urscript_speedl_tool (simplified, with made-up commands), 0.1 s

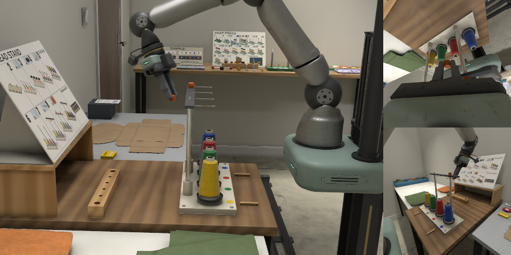R -55 283 1385, 40 89 -23, 49 0 87, 17. Camera 1353, 1 27 96, 100 -2 0

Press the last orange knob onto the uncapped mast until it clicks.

speedl(in_tool([-0.155, -0.097, -0.128, 0.00, 0.00, 0.00]), a=5)
rq_move(235)
